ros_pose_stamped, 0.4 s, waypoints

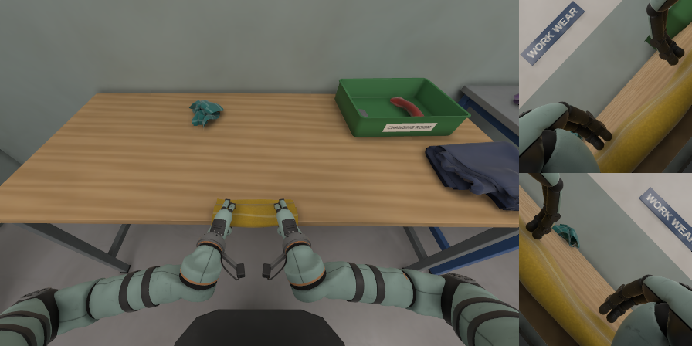R 414 -57 18, 54 8 -84, 83 12 54, 48, tips 13 9 104, 18 69 105, 4 69 105. L 415 84 17, 54 -7 -84, -83 11 -54, 48, tips 13 -9 105, 18 -70 105, 3 -69 105. Base. Head 0 42. Camera 152 0 543, 63 0 -77, 0 -100 0
right_pose: {position: {x: 0.4142, y: -0.0568, z: 0.0176}, orientation: {x: 0.629, y: 0.724, z: 0.215, w: 0.185}}
right_gripper: {position: 0.0478}
right_thumb: {thumb_x: 0.0126, thumb_y: 0.0088, thumb_z: 0.1041}
right_index: {index_x: 0.0176, index_y: 0.0691, index_z: 0.1053}
right_middle: {middle_x: 0.0039, middle_y: 0.0691, middle_z: 0.1047}
left_pose: {position: {x: 0.4145, y: 0.0841, z: 0.0168}, orientation: {x: -0.631, y: 0.722, z: -0.214, w: 0.187}}
left_gripper: {position: 0.0479}
left_thumb: {thumb_x: 0.0126, thumb_y: -0.0089, thumb_z: 0.1048}
left_index: {index_x: 0.0176, index_y: -0.0695, index_z: 0.1052}
left_middle: {middle_x: 0.0033, middle_y: -0.0694, middle_z: 0.1051}
base: {forward: 0.0000, left: 0.0000, turn_left: 0.000}
head: {pan: 0.001, tilt: 0.735}

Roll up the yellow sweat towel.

right_pose: {position: {x: 0.4242, y: -0.0565, z: 0.0349}, orientation: {x: 0.629, y: 0.724, z: 0.215, w: 0.185}}
right_gripper: {position: 0.0479}
right_thumb: {thumb_x: 0.0128, thumb_y: 0.0086, thumb_z: 0.1041}
right_index: {index_x: 0.0175, index_y: 0.0693, index_z: 0.1054}
right_middle: {middle_x: 0.0039, middle_y: 0.0692, middle_z: 0.1047}
left_pose: {position: {x: 0.4252, y: 0.0834, z: 0.0344}, orientation: {x: -0.630, y: 0.722, z: -0.214, w: 0.187}}
left_gripper: {position: 0.0481}
left_thumb: {thumb_x: 0.0127, thumb_y: -0.0087, thumb_z: 0.1048}
left_index: {index_x: 0.0176, index_y: -0.0697, index_z: 0.1052}
left_middle: {middle_x: 0.0033, middle_y: -0.0695, middle_z: 0.1051}
base: {forward: 0.0000, left: -0.0001, turn_left: 0.000}
head: {pan: 0.000, tilt: 0.734}
